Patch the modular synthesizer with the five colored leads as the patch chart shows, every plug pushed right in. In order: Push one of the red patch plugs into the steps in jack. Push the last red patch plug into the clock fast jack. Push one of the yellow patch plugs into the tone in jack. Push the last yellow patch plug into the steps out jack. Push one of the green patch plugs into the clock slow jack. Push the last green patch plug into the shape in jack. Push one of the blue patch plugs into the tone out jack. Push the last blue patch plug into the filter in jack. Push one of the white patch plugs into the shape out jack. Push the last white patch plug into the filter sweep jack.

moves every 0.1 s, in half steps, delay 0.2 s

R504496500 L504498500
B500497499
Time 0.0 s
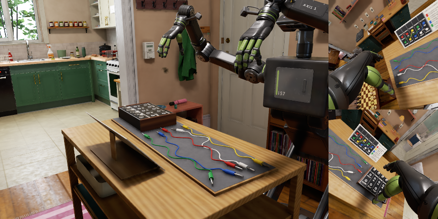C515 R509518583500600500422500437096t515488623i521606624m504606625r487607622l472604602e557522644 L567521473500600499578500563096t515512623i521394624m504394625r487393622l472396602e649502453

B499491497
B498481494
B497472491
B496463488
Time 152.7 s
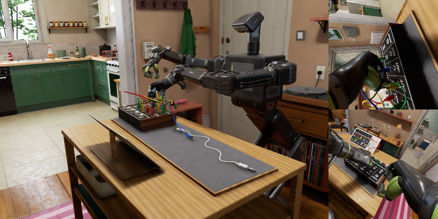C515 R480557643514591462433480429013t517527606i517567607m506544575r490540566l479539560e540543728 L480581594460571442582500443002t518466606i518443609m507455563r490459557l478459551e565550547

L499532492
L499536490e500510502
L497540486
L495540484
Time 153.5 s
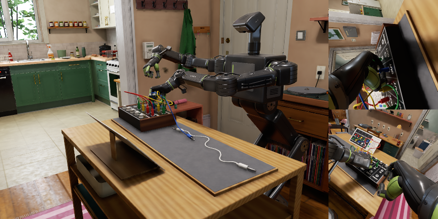C515 R481557644514591462433480429013t517527606i517567607m506544575r490540566l479539560e540543728 L481587595459571443582502443002t516466605i518443608m507455563r490458556l478458551e566552547

L495528486
L497512488
L499504490
L499504490
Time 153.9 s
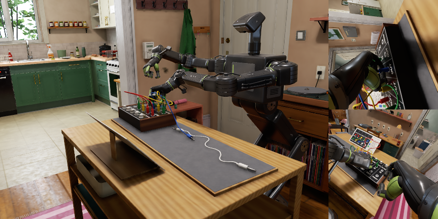C515 R481557644514591462433480429013t517527606i517567607m506544575r490540566l479539560e540543728 L481587595459571443582501443002t516466605i519443608m507455563r490457556l478458551e566553547

hold
hold
hold
L500504494t502484491i503517489m500500501r500500501
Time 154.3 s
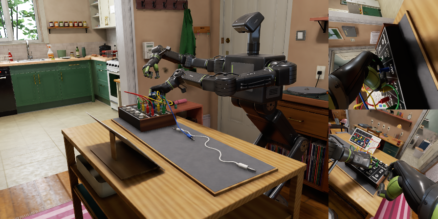C515 R480557644514591462433480429013t517527606i517567607m506544575r490540566l479539560e540543728 L481586595460572443582500443002t517466606i519443608m507455563r490457556l478458551e565552547

L502500498t501493498i501507495m500501505r500500503l501501503
Lt500503501i499495499m500502508r500502508l501502507
Lt500506500i499491499m499500506r500501506l500502505
Lt500507501i499490500m499499505r500501504
L502500498t500506501m499499506r500500504l500500502
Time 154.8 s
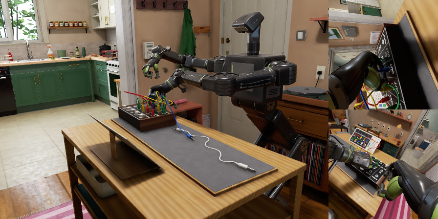C515 R480557643514591462433481429013t517527606i517567607m506544575r490540566l479539560e540543728 L481586595460572443582500443005t517468606i518439607m507457568r490459562l479460557e565552547

L506488504t500502500i500498500m500499506r500500504
L513474511r500500505
L528456522t500499500i500501500m500500504r500501504l500500501e496454504
R506496498 L545446531m500501501r500501501e496442506
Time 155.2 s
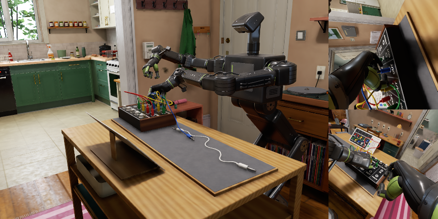C515 R480558643514591462433481429013t517527606i517567607m506544575r490540566l479539560e540543728 L481585596461571442583500444014t517473606i518433607m506456573r490459566l478460558e565551547

R517496483 L563436535502500500500m500501500r500500499e500440502
R527496464500502498500 L577436530508500499500r500500498e507434489
R540498443502504496500 L584448493512498497500e521428460
R548498428502504496500 L584462451512498497500e535448429
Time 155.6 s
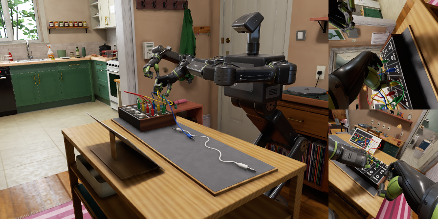C515 R482557641514591462432481429013t517527606i517567607m506544575r490540566l479539560e540543728 L492573603460572443582501443013t517473607i518433607m506456575r490460567l478461559e565541547

R550498422500506496500 L580472423514498497500
R550498420500506496500 L575478412514498497500
R550498422500504496500 L569482408514498495500
R550498424500504496500e463490465 L565484409514498495500e569526404
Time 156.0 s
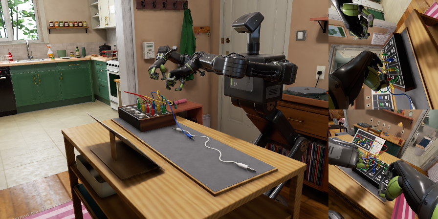C515 R491558626516591461429483432013t517527606i517567607m506544575r490540566l479539560e535543725 L509566592462578450583505444012t517473607i518433607m506457575r490460567l478461559e572530533

R550498426500506496500 L563486407512500497500e577526412
R550498424500506496500 L563488403512498497500e591518413
R548500422500504496500 L562488401514498497500
R546500422500504496500 L561488403514498497500
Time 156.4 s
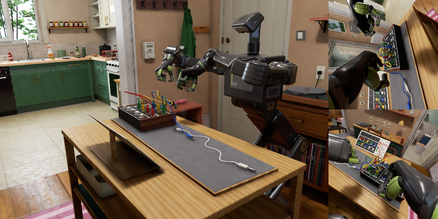C515 R501557609517590460426485434013t517527606i517567607m506544575r490540566l479539560e527541717 L522563573463583457583508445012t517473607i518433607m506457575r490460567l478460559e587535512

R546500422500506496500 L559490403514498497500
R546500422500506496500 L559488403512500497500
R544500420500506498500 L558488401512500497500
R542498420500506498500e467480408 L558490401514498497500
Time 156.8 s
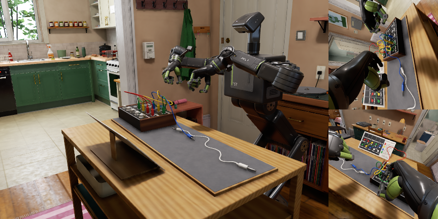C515 R510558592518589459423487437013t517527606i517567607m506544575r490540566l479539560e517539703 L535561552466587466584512447012t517473607i518433607m506457575r490460567l478460559e611539496

R540498421500506496500e473480410 L556490401514498497500
R538500419500504496500e478484405 L557490403514498499500
R534502417500504496500 L555490403514498499500
R530500417500506496500 L553490406512500497500
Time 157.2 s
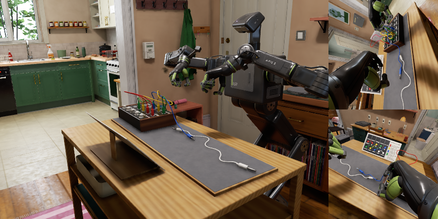C515 R519558574519589458421489440013t517527606i517567607m506544575r490540566l479539560e509535683 L547559531468591474584516449012t517473607i518433607m506457575r490460567l478461559e638542490

R521502416500506496500 L542492424510500497500
R511504415500506498500 L530494447508500499500
R492510418500506498500e506502421 L516496473
R478518424498506496500e509506433
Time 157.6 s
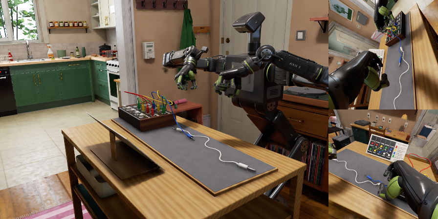C515 R525559555521588458418492443013t517527606i517567607m506544575r490540566l479539560e507533662 L557558513469593482585519451012t517473607i518433607m506457575r490460567l478460559e658544492

R474534430498504496500
R481550437498504496500
R490562447498506496500
R496570454498506496500
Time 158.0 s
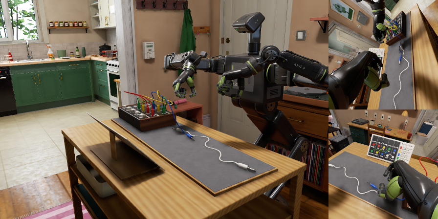C515 R521565537522588457416495446013t517527606i517567607m506544575r490540566l479539560e509535646 L558558510469594483585519451012t517473607i518433607m506457575r490460567l478460559e661544492

R501566466500506498500e509534467
R502558478500504498500e506526475
R503544486498504498500
R503532492
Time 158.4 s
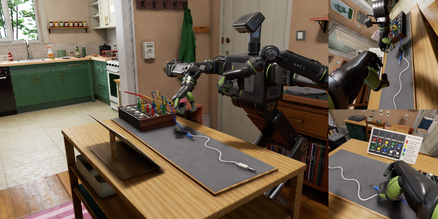C515 R520579528522587456414497450013t517527606i517567607m506544575r490540566l479539560e511543637 L558558510469594483585519451012t517473607i518433607m506457575r490460567l478460559e661544492

R502514498
hold
hold
hold
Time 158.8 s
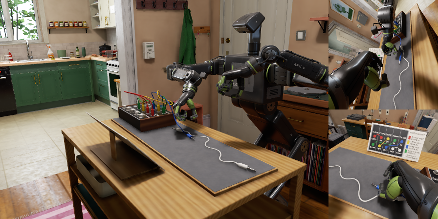C515 R520585526523587455413497451013t517527606i517567607m506544575r490540566l479539560e512547634 L558558510469594483585519451012t517473607i518433607m506457575r490460567l478460559e661544492

hold
R502498502
hold
L500498506
L498498506
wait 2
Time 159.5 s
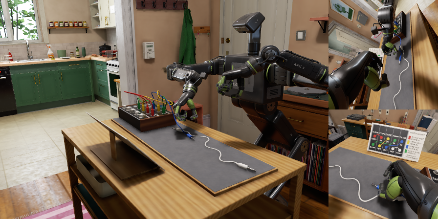C515 R520585526522587455413497451013t517527606i517567607m506544575r490540566l479539560e512547634 L558558510469594483585519451012t517473607i518433607m506457575r490460567l478460559e661544492

hold
R504528506500508500500
R511556509500518500500
R513560509500520500500
R511546507500518500500
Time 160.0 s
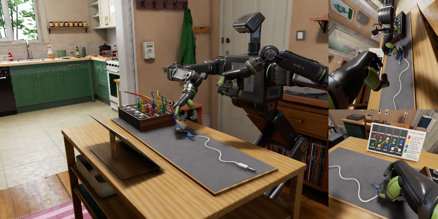C515 R520588526521587455412497453013t517527606i517567607m506544575r490540566l479539560e512549634 L558558511469594483585519451012t517473607i518433607m506457575r490460567l478460559e661544492

R506526506500512500500
hold
hold
hold
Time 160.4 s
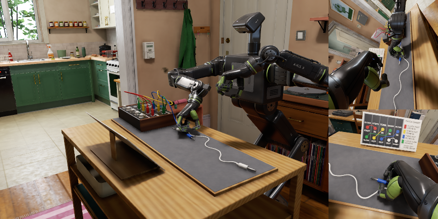C515 R522598527516587453407498464013t517527606i517567607m506544575r490540566l479539560e514556632 L558558510469594483585519451012t517473607i518433607m506457575r490460567l478460559e661544492

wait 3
R498498504
hold
R498498504
hold
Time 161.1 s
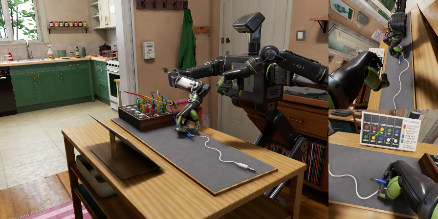C515 R522598527516587453406498465013t517527606i517567607m506544575r490540566l479539560e514556632 L558558511469594483585519451012t517473607i518433607m506457575r490460567l478460559e661544492

hold
R500506500e502498496
R498514500e502502498
R498518500
R498520500
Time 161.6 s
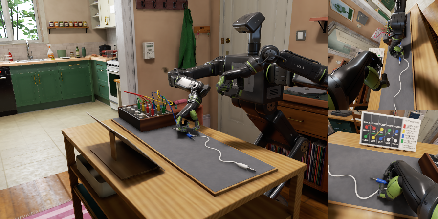C515 R522599527516587453407498465013t517527606i517567607m506544575r490540566l479539560e514555632 L558558511469594483585519451012t517473607i518433607m506457575r490460567l478460559e661544492

R500518500
R500514502t500505500i500495500
R500510502
R500506502
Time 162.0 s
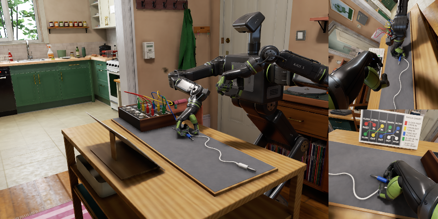C515 R521603526516587453407498465013t517527606i517567607m506544575r490540566l479539560e514558632 L558558511469594483585519451012t517473607i518433607m506457575r490460567l478460559e661544492

Ri500501500
hold
Rt500503500
Rt500504500
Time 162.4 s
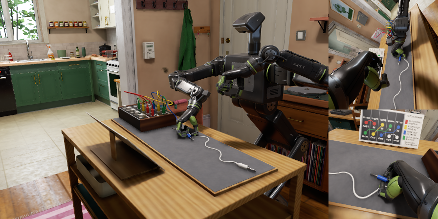C515 R521605526516587453407497465008t518531606i518563608m506543574r490540566l479539560e515559632 L558558511469594483585519451012t517473607i518433607m506457575r490460567l478460559e661544492

Rt500500499i500499500
Rt500504498i501495498m500500498r500500499l500500499
Rt500508496i501491496m500500497r500500497l500500497
R500502502t501511495i502489495m500500497
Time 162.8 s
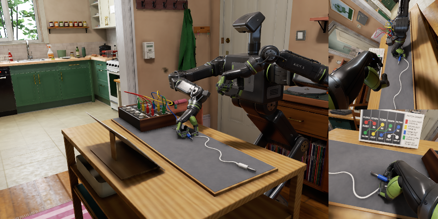C515 R521605526516587453407498464008t518532607i518565608m506544574r490540566l479539560e515559631 L558558511469594483585519451012t517473607i518433607m506457575r490460567l478460559e661544492

Rt501510496m500500497r500500497l501500497
Ri501493497m500500497r500500497l501501498
Rt500509497i501492497m500500497r500500497l501501498
Rt500509496m500500497r500500497l500500498
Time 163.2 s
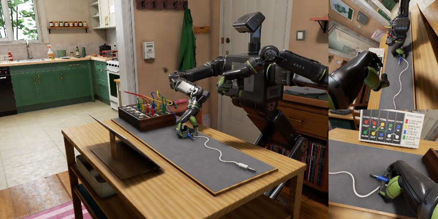C515 R521605526516587453407498465001t518535604i519559606m506544571r490540563l479539557e515559631 L558558511469594483585519451012t517473607i518433607m506457575r490460567l478460559e661544492

Rt501510496i502491496m500500497r500500497l500500498
Ri502490496m500500497l500500498
Rm500500497r500501497l500501498
hold
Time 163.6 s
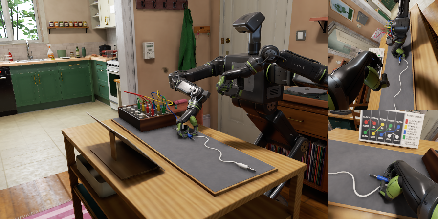C515 R521605526516587453407498465000t518536605i518559607m507544567r491540560l479540554e515559631 L558558511469594483585519451012t517473607i518433607m506457575r490460567l478460559e661544492

Rt500511495i501490495m500501498l500501498
Rr499501499
hold
hold
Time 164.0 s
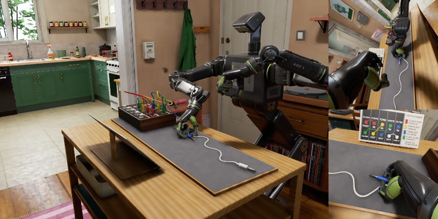C515 R521605526516587453407497465001t519536605i518559607m507544564r491541557l479541552e515559631 L558558511469594483585519451012t517473607i518433607m506457575r490460567l478460559e661544492

R500484504500498500500r500502499
R500464506500496502500
R503440512501492510500e491458507
R508424521505486518500e489442509
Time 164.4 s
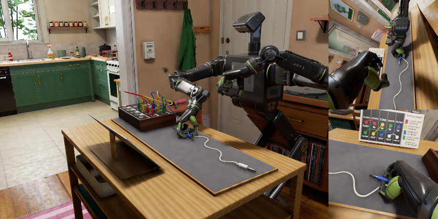C515 R521604527516587453407498464001t518536606i518559608m506545563r490542556l478541551e514558632 L558558510469594483585519451012t517473607i518433607m506457575r490460567l478461559e661544492

R513414537508480523500e486434521
R516414553508476527500e485436535 Le502498502
R519424569508476529500e486440545
R520434579508476527500e486446555
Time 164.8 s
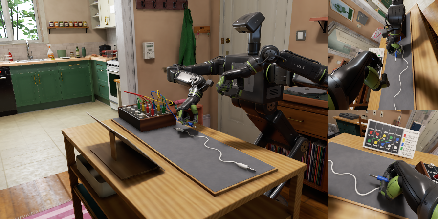C515 R522589531510590457411488455001t518536606i518559608m506545563r490543556l478541551e512547635 L558558510469594483585519451012t517473607i518433607m506457575r490460567l478460559e661544492

R519450589510476527500e487450567
R515456593510476527500
R504468598510476527500
R492472599508476527500
